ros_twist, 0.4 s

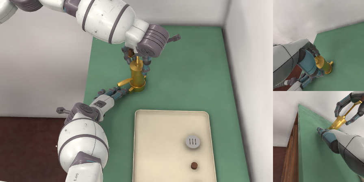R 709 -6 762, 16 12 -98, 81 56 20, 35, tips 73 128 92, 37 177 120, 6 190 126. L 876 67 925, 1 0 -100, 19 -98 0, 58, tips 22 -16 153, 30 -94 155, 5 -93 155. Base. Camera 488 -815 1937, 25 58 -77, 92 -39 1

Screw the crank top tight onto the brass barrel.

right_twist: {linear: {x: 0.000, y: 0.000, z: 0.000}, angular: {x: 0.00, y: 0.00, z: 0.00}}
right_gripper: {position: 0.032}
right_thumb: {thumb_x: 0.000, thumb_y: 0.000, thumb_z: 0.000}
right_index: {index_x: 0.000, index_y: 0.000, index_z: 0.000}
right_middle: {middle_x: 0.000, middle_y: 0.000, middle_z: 0.000}
left_twist: {linear: {x: 0.002, y: -0.001, z: -0.021}, angular: {x: 0.00, y: -0.01, z: -0.41}}
left_gripper: {position: 0.038}
left_thumb: {thumb_x: 0.005, thumb_y: -0.070, thumb_z: -0.015}
left_index: {index_x: -0.002, index_y: 0.049, index_z: -0.010}
left_middle: {middle_x: 0.003, middle_y: 0.031, middle_z: -0.008}
cmd_vel: {linear: {x: 0.000, y: 0.000}, angular: {z: 0.000}}
